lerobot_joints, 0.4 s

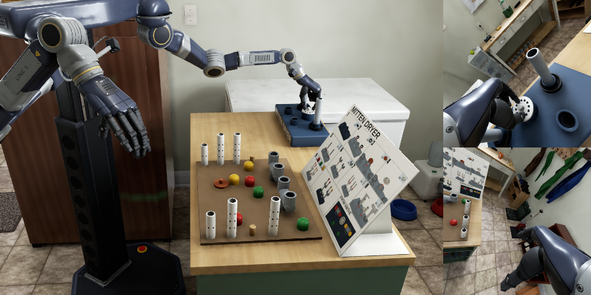R joints 70 79 -47 103 71 -100 19, 464 -362 370, 0 0 -100, 100 0 0, 96, tips 15 -12 123, 21 106 124, 4 106 125, -13 107 122, -28 104 102. L joints 66 61 -45 41 51 -57 -21, 530 648 103, 0 -1 -100, -94 -35 0, 10, tips 15 -29 124, 15 -65 125, 7 -44 73, -10 -40 65, -21 -39 59. Torso joints 702. Base. Camera 1016 -884 756, -45 75 -48, 86 52 1
{"right_j1.pos": 70.4, "right_j2.pos": 78.5, "right_j3.pos": -47.1, "right_j4.pos": 102.6, "right_j5.pos": 70.6, "right_j6.pos": -99.5, "right_j7.pos": 18.8, "right_grip.pos": 100, "right_thumb_x.pos": 15.0, "right_thumb_y.pos": -12.0, "right_thumb_z.pos": 123.1, "right_index_x.pos": 21.1, "right_index_y.pos": 105.7, "right_index_z.pos": 124.2, "right_middle_x.pos": 4.0, "right_middle_y.pos": 106.3, "right_middle_z.pos": 125.3, "right_ring_x.pos": -12.5, "right_ring_y.pos": 106.7, "right_ring_z.pos": 121.6, "right_little_x.pos": -28.1, "right_little_y.pos": 104.4, "right_little_z.pos": 102.2, "left_j1.pos": 65.6, "left_j2.pos": 61.1, "left_j3.pos": -45.3, "left_j4.pos": 40.7, "left_j5.pos": 51.1, "left_j6.pos": -57.0, "left_j7.pos": -20.7, "left_grip.pos": 10, "left_thumb_x.pos": 14.8, "left_thumb_y.pos": -29.2, "left_thumb_z.pos": 124.0, "left_index_x.pos": 15.0, "left_index_y.pos": -64.7, "left_index_z.pos": 125.2, "left_middle_x.pos": 6.5, "left_middle_y.pos": -43.6, "left_middle_z.pos": 72.8, "left_ring_x.pos": -9.9, "left_ring_y.pos": -40.0, "left_ring_z.pos": 64.8, "left_little_x.pos": -21.1, "left_little_y.pos": -39.1, "left_little_z.pos": 58.7, "t1.pos": 701.7, "forward.pos": 0.0, "left.pos": 0.0, "turn_left.pos": 0.0}

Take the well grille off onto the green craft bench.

{"right_j1.pos": 70.4, "right_j2.pos": 78.6, "right_j3.pos": -47.1, "right_j4.pos": 102.7, "right_j5.pos": 70.6, "right_j6.pos": -99.6, "right_j7.pos": 18.8, "right_grip.pos": 100, "right_thumb_x.pos": 14.9, "right_thumb_y.pos": -12.0, "right_thumb_z.pos": 123.1, "right_index_x.pos": 21.1, "right_index_y.pos": 105.6, "right_index_z.pos": 124.3, "right_middle_x.pos": 3.9, "right_middle_y.pos": 106.3, "right_middle_z.pos": 125.3, "right_ring_x.pos": -12.6, "right_ring_y.pos": 106.7, "right_ring_z.pos": 121.6, "right_little_x.pos": -28.2, "right_little_y.pos": 104.3, "right_little_z.pos": 102.2, "left_j1.pos": 65.7, "left_j2.pos": 61.0, "left_j3.pos": -45.3, "left_j4.pos": 40.9, "left_j5.pos": 51.1, "left_j6.pos": -57.0, "left_j7.pos": -20.6, "left_grip.pos": 12, "left_thumb_x.pos": 15.3, "left_thumb_y.pos": -27.4, "left_thumb_z.pos": 124.5, "left_index_x.pos": 15.0, "left_index_y.pos": -65.9, "left_index_z.pos": 125.8, "left_middle_x.pos": 6.5, "left_middle_y.pos": -43.5, "left_middle_z.pos": 74.7, "left_ring_x.pos": -9.9, "left_ring_y.pos": -40.1, "left_ring_z.pos": 65.3, "left_little_x.pos": -20.9, "left_little_y.pos": -39.2, "left_little_z.pos": 59.2, "t1.pos": 701.7, "forward.pos": 0.0, "left.pos": -0.3, "turn_left.pos": 0.0}
